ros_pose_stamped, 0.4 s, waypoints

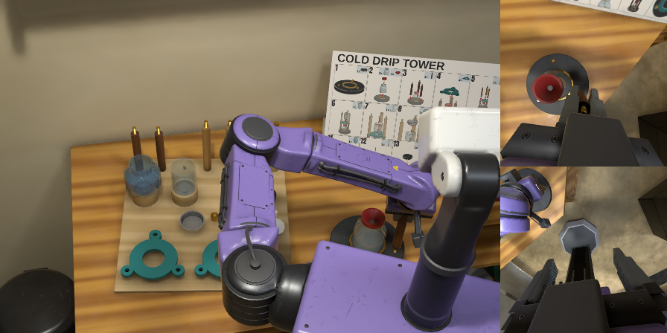R 345 -108 408, 0 0 -100, 0 -100 0, 94. L 519 36 143, 40 5 -92, 14 -99 1, 19. Base. Camera -529 100 1377, 65 17 -74, 28 -96 2
right_pose: {position: {x: 0.3447, y: -0.1077, z: 0.4085}, orientation: {x: 1.000, y: -0.001, z: -0.001, w: 0.000}}
right_gripper: {position: 0.0940}
left_pose: {position: {x: 0.5189, y: 0.0362, z: 0.1428}, orientation: {x: -0.976, y: -0.071, z: -0.205, w: 0.010}}
left_gripper: {position: 0.0188}
base: {forward: 0.0000, left: 0.0000, turn_left: 0.000}

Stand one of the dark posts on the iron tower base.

right_pose: {position: {x: 0.3422, y: -0.1088, z: 0.4084}, orientation: {x: 1.000, y: -0.001, z: 0.001, w: 0.000}}
left_pose: {position: {x: 0.5148, y: 0.0356, z: 0.1488}, orientation: {x: -0.977, y: -0.070, z: -0.200, w: 0.014}}
left_gripper: {position: 0.0090}
base: {forward: 0.0002, left: 0.0000, turn_left: 0.000}
